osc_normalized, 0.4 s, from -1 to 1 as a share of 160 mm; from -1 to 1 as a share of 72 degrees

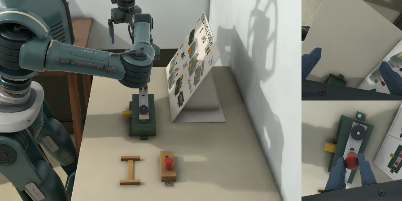R 380 72 947, 0 0 -100, 87 49 0, 24. L 323 338 992, -1 0 -100, 94 34 -1, 110. Base. Camera 356 -1261 1673, 3 85 -52, 100 -4 0

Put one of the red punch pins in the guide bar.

[0.003, -0.003, -0.046, 0.010, 0.001, 0.000, 0.66, 0.000, 0.000, 0.000, 0.000, 0.000, 0.000, -0.99, 0.000, 0.000, 0.000]
